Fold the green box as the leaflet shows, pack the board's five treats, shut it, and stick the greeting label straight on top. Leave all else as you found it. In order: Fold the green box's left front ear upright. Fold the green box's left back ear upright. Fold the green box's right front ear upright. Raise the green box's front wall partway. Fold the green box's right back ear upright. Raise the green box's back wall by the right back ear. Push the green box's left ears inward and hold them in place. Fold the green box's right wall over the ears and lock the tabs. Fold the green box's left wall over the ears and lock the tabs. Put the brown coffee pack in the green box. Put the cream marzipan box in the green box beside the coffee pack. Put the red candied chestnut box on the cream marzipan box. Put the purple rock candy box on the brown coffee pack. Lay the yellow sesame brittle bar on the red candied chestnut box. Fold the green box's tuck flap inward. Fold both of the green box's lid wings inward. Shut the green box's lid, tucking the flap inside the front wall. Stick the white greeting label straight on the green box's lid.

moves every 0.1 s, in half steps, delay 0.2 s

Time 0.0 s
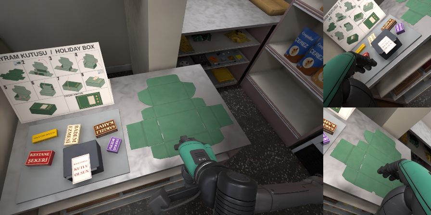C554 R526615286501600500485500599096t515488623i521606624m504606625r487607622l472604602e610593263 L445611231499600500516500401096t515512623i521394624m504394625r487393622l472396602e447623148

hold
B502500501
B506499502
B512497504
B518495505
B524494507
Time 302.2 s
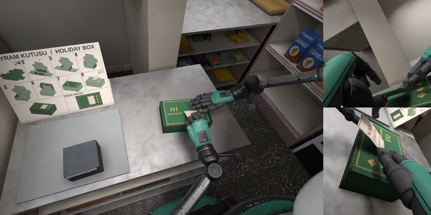C554 R573665364487599492401488510030t556604574i527644597m504654602r482645597l460623585e641561324 L547645343490557582524581446010t515472624i515438625m507456574r490460566l478460559e498648228

L499502502t500499500
hold
Rm498493507
Rr500497503
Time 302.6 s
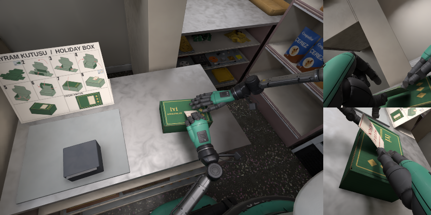C554 R573665364488599492401488510030t556604574i527644597m504654602r482645597l460623585e641561324 L547646343490557582524581446009t515471625i515438625m507456574r490460566l479461560e498648229

L501500503
R502504501499502496500 Lt501499499
R502498501501500498500r500497504
R502488501500500500500
R502476501r500498502
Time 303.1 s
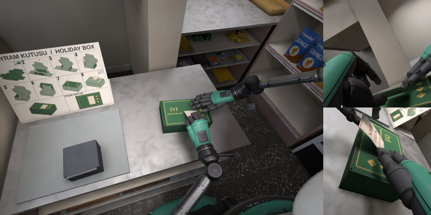C554 R573664364487599492401488510030t556604574i527644597m504653602r482644598l460623585e642561324 L547646343490557582524581446008t515470624i515438625m507456574r490460566l479461560e499648229

R516472503m499496504r500502498 Lt500501500
R538474506497500495500m501503497r500503497 Lt499501500
R556480510m502506494r500503497 L499498508
R563484513497502495500 L499496527
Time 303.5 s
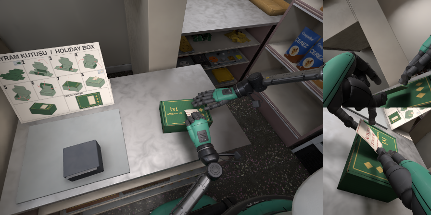C554 R577660365488599492401489510027t556604574i527644597m503647608r482644599l460623585e644557322 L547646343490557582524581446008t516470624i515438625m507456574r490460566l479461560e499648229

R552490509 L501492542
R528494505 L501492549t500500501
Rm500501499 L498496544
L497502533
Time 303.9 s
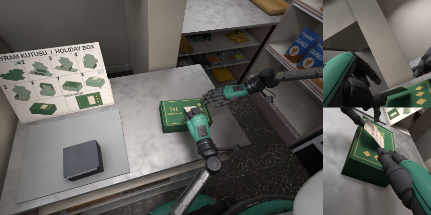C554 R587657367489599491401491511030t556604574i527644597m504653603r482645598l460623585e647555320 L547645349490557582524581446008t515470624i515438625m507456574r490460566l479461560e500648232

L499510521
L501514509
L502516501
L503520492
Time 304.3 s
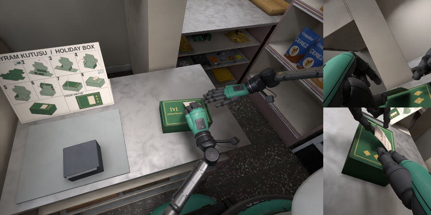C554 R587657367490599491401491511030t556604574i527644597m504654602r482645598l460623585e647554320 L546646355490557581524581446008t515470625i515438625m507456574r490460566l479461560e502647237

L501522492
L501520492t500501499
L500516494
hold
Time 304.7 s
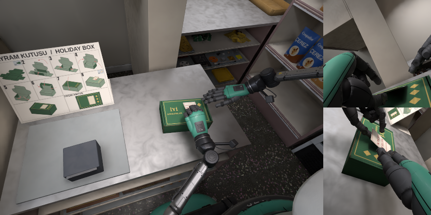C554 R587657367490599491401491511030t556604574i527644597m504654602r482645598l460623585e647554320 L547650354490557582524581446008t515470625i515438625m507456574r490460566l479461560e502647237

L499504497
hold
L500500500
Lt500499500
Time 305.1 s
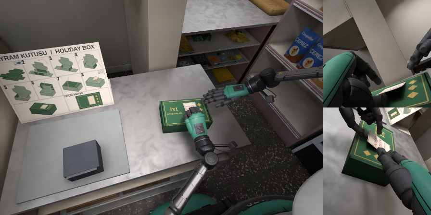C554 R587657367490599491401491511030t556604574i527644597m504654602r482645598l460623585e647554320 L547652354490557582524581446009t515471624i515438625m507456574r490460566l479461560e502647236

hold
Lt501499501
R480504496504500499500
R456510492509500499500
R441514487511500499500
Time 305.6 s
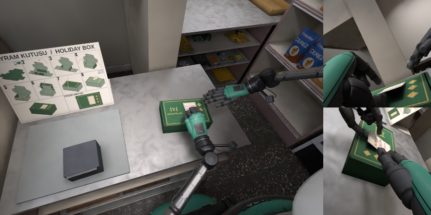C554 R587657367490599491401491511030t556604574i527644597m504654602r482645598l460623585e647554320 L547652354490557582524581446009t515470624i515438625m507456574r490460566l479461560e502647236

R443516487511502499500
R460518493509502499500
R482522496 Lt499500500
R496520499 L500500500
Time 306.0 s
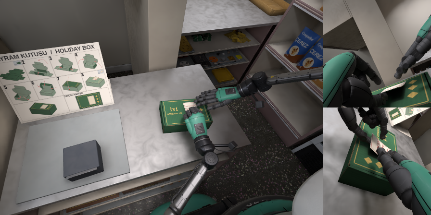C554 R577660365491600497401491511030t556604574i527644597m504654602r482645598l460623585e644555322 L547652354490557582524581446008t516470625i515438625m507456574r490460566l479461560e502647236

R500516500
R501514503 Lt500500499
R502514501m500499501
R500514500
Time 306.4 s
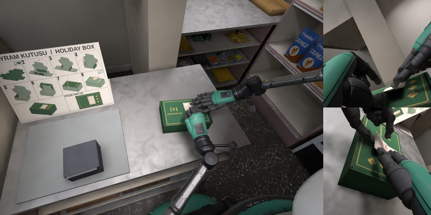C554 R574664365491600499401491511030t556604574i527644597m504654601r482645598l460623585e643558323 L547652354490557582524581446008t515470625i515438625m507456574r490460566l479461560e502647236

R500514500m499497504
R501514498m499496505
Ri500498502m498495506r500499500
Rm498495506r500499501
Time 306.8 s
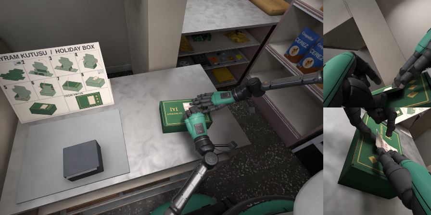C554 R574665365489599500401489511032t556604574i527645595m506656598r482646596l460623585e644560323 L547652354490557582524581446009t515471624i515438625m507456574r490460566l479461560e502647236

R500510500r500498502
Ri500497503m498494507
Rm497493508r500498503
R501514498r500498503 Lt500499500
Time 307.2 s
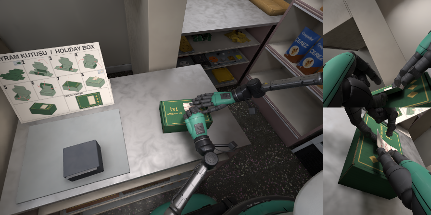C554 R574666365488599500401488511032t556604574i527645595m505656598r482646596l460623585e645561323 L547652354490557582524581446009t515471624i515438625m507456574r490460566l479461560e502647236

R502518501i500497504m497492509r500497503
R502518501i500498503m497491509r501498502 Lt500498500
R503518499i500497504m497491510r501497503
R503520499m497490511
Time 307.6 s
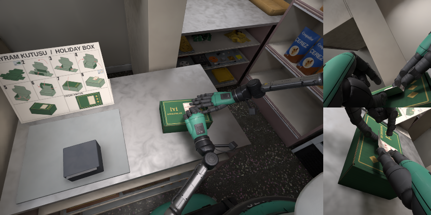C554 R574666365487599501401487511031t556604574i527644596m505656599r482646596l460623585e645562323 L547651353490557582524581446008t515470624i515438625m507456574r490460566l479461560e502647236

Rm497491510r501497504
Rm497490511
Rm497489512r501496505
Rm497488513
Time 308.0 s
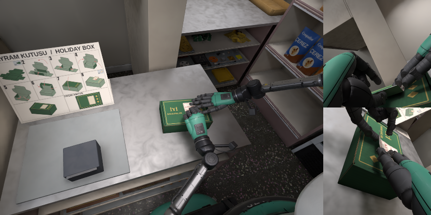C554 R574666365486599501402486511032t556604574i527644596m505656598r482646596l460623585e646563323 L547651353490557582524581446007t515469624i515438625m507456574r490460566l479461560e502647236

hold
Rm497487514r501496505 L501500498
R503522499i501496504m497486514r501496505 L501500492
Rr501496504 L501500485
Rr501497503 L501500484
Rm496485514 L500494481
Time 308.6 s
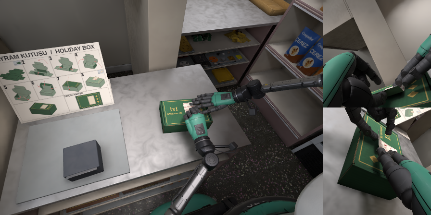C554 R574666365485599501402485511031t556604574i527644597m505656599r482646597l460623585e646563323 L547651352490557582524581446007t515468624i515438625m507456574r490460566l479461560e501647235

Rm496485515r501496504 L498486474
L494478468
R505524497m496484515 L492474468e480500477
L492478474
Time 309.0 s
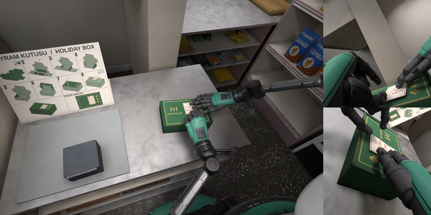C554 R574666365485599501402485511031t556604574i527643597m505655600r482645597l460623585e646563323 L547649347490557582524581446007t515468624i515438625m507456574r490460566l479461560e500648230

Rm496483516r501496505 L496488488
hold
Rm496483516
hold
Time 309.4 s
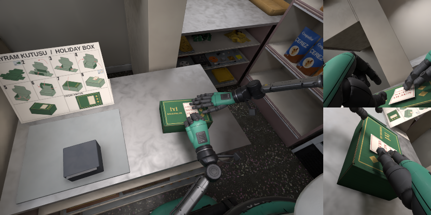C554 R574666365485599502402485511030t556604574i527643597m505655600r482645597l460623585e646564323 L546645342490557582524581446007t515468624i515438625m507456574r490460566l479461560e498648228

Ri500498503m496482517
hold
L500502506
Ri500498502m496481518
Ri500497503
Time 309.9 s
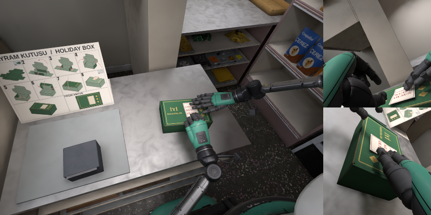C554 R574666365485599502402484511031t556604574i527643597m505655600r482645597l460623585e646564323 L546645342490557582524581446007t515468624i515438625m507456574r490460566l479461560e498648228

hold
Ri500498502r500496504
R505522497m495481517 L495500503t500503500i500497500
R503510497 L463486496t500509500i500491500
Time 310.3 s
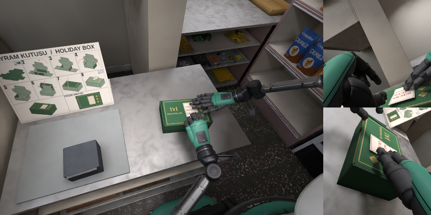C554 R574666365484599502402484510030t556604574i527643598m505655601r482645598l460623585e646564323 L546645342490557582524581446007t515468624i515438625m507456574r490460566l479461560e498648228

R501496498m496481517 L424470487t500514500i500486500
R501486496i501499501m497481517r501497503 L401460482t500517500i500483500
R503484491i500501499 L397458480t500518500i500482500
R507488473i500502498m498484513r500503497 L399458481t500518500i500482500
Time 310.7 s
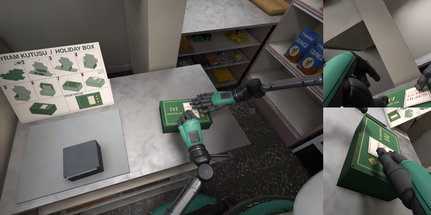C554 R573664365487599501401487510027t556604574i527641599m502649606r482641601l460623585e645560323 L533641340490557581524581446026t515481624i515424625m507456574r490460566l479461560e488646223

R511498455m500487510 L399460481t500514500i500487500
R510512459m501490507r500503497 L399458481
R506524477m502493505 L403460480
R502530488m504494505r500501499 L435472487
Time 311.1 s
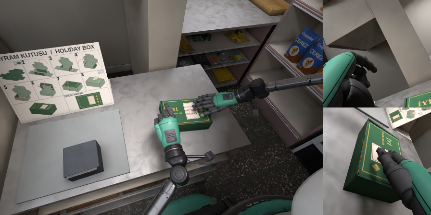C554 R575662359489599501401489512025t556604574i527643597m497643612r482644598l460623585e648556320 L512632336491557582524581446054t515500624i515406626m507456574r490460566l479461560e472638216

R503534492m506494505
R502538494m508496504
R499540496m509494506
R496532494m509493507
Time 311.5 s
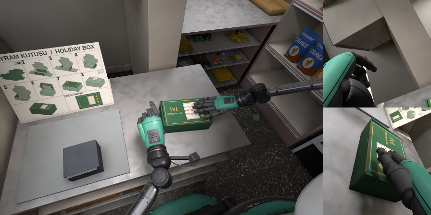C554 R576665358486599502402486512029t556604574i527643597m497651604r482645597l460623585e650560320 L504628334491557582524581446055t515501624i515406625m507456574r490460566l479461560e465633213

Rm510490510
Rm508490511
Rm509490511
R498520493m510490511
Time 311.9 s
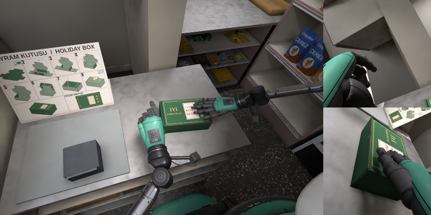C554 R575667358485599502402485513031t556604574i527644596m500655599r483646596l460623585e651562320 L504628334490557582524581446055t515501624i515406625m507456574r490460566l479461560e465633213

R498518493m510489512r500498502
R498504493m509488513
R498488493r500497504
R499478491i500499501m506487514r500496504
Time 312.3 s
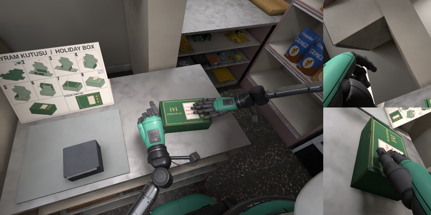C554 R575667358486599501402486513032t556604574i527644596m506656599r482646595l460623585e650562320 L504628334490557582524581446055t515501624i515406625m507456574r490460566l479461560e465633213

R500476487m504488512r500498502
R505484472m503491509r500500499
R506494458m500492507r500502498
R506508464m499496504 L500500500
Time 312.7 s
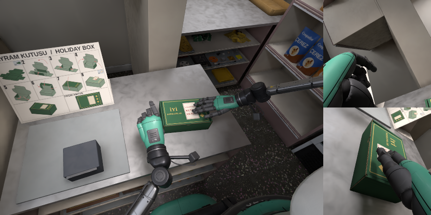C554 R575662356489599500401489512026t556604574i527643597m511646610r482643599l460623585e648557320 L504628334490557582524581446055t515501624i515406625m507456574r490460566l479461560e465633213

R503520480m499497502
R503528492m499498501
R501532496m499498501
R499534497m498496503
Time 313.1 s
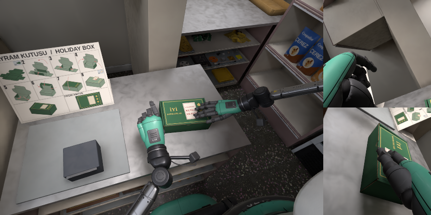C554 R576663351489599500401489512027t556604574i527643597m508648608r482645597l460623585e651555318 L504628334490557582524581446055t515501624i515406625m507456574r490460566l479461560e465633213

R499534497m498497503
R498526499m497494506
Rm496494507
Rr500497503
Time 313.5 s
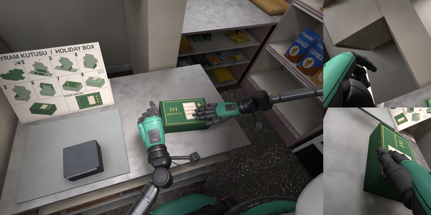C554 R576667350486599501402486511031t556604574i527644596m508656598r482647595l460623585e653560318 L504628334490557582524581446055t515501624i515406625m507456574r490460566l479461560e465633213

Rm496493508r500497504
Rm495493509
Rm495492510r501497504
Ri501498502m495491510r501496505
Rm496489513
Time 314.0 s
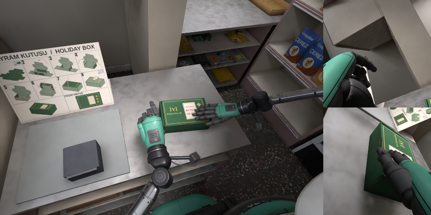C554 R576667350486599501402486511032t556604574i526644596m506657597r482647594l460623585e654562318 L504628334490557582524581446055t515501624i515406625m507456574r490460566l479461560e465633213

R498510499m496488513r502495506
R498496499i501498502m496487514
R498480499i501498502m495489512
R500470500i500500501m496488512r502496504
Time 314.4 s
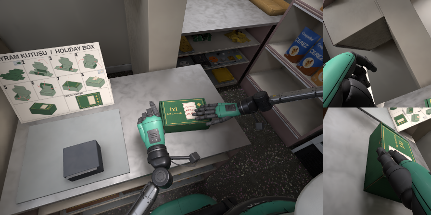C554 R576667350486599501402486511031t556604574i527643597m505656599r482646596l460623585e654561318 L504628334490557582524581446055t515501624i515406625m507456574r490460566l479461560e465633213

R516462501i500501499r500499500
R546458501m500492507r499502497
R570456500m502504496
R583458498m503508493r499503498
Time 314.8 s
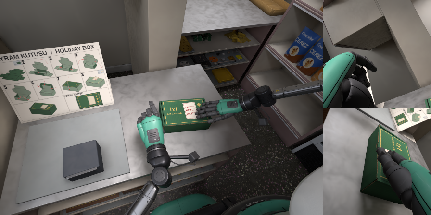C554 R578660350490600500401490511025t556604574i527643598m500644612r483642601l460623585e652554317 L504628335490557582524581446055t515501624i515406625m507456574r490460566l479461560e465633213

R587460498m503510490
R587460498
R587460499m501503496r500500499
R587460499r500501498
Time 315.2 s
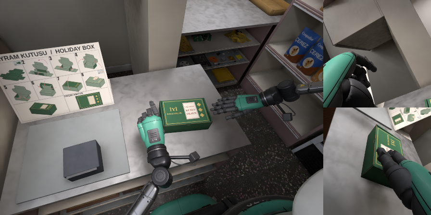C554 R597650350491600500401491512029t556604574i527643597m504652604r482645597l460623585e661544305 L504628334490557582524581446055t515501624i515406625m507456574r490460566l479461560e465633213

R571468501
R540484501500498500500r500501498
R513496500r500502497
Rr500502497
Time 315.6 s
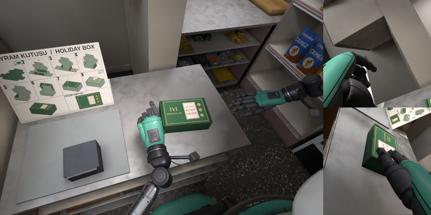C554 R611644350491600500401491512030t556604574i527643597m504653602r482644599l460623585e666541298 L504628334490557582524581446055t515501624i515406625m507456574r490460566l479461560e465633213

hold
hold
Rr500503497
hold
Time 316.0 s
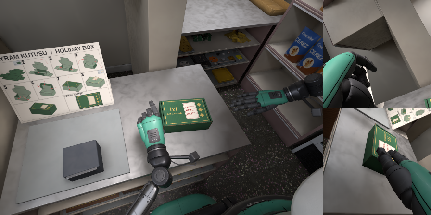C554 R611644350491600500401491511030t556604574i527643597m504653602r483643601l460623585e666540297 L504628334490557582524581446055t515501624i515406625m507456574r490460566l479461560e465633213

Rr500503497
Rr500502497
hold
hold
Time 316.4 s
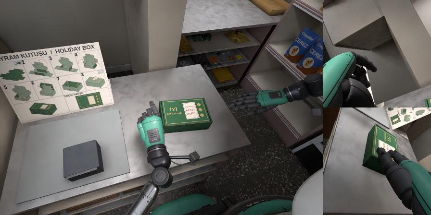C554 R611644350491600500401491511030t556604574i527643597m504653602r483645597l460623585e666540297 L504628334490557582524581446055t515501624i515406625m507456574r490460566l479461560e465633213

Rr500501498
hold
hold
hold
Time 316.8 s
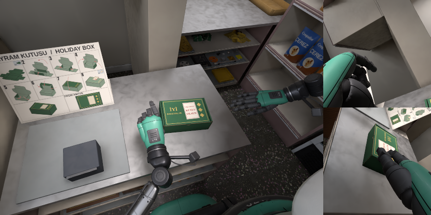C554 R611644350491600500401491511030t556604574i527643597m504653602r483643600l460623585e666540297 L504628334490557582524581446055t515501624i515406625m507456574r490460566l479461560e465633213

hold
Rr499503497
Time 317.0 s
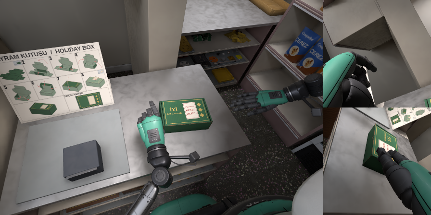C554 R611644350491600500401491511030t556604574i527643597m504653602r483643601l460623585e666540297 L504628334490557582524581446055t515501624i515406625m507456574r490460566l479461560e465633213

hold
Rr499503497
Rr500502497
hold
hold
Rr500501498
Rr500502497
Rr500502497
Rr500502497
done
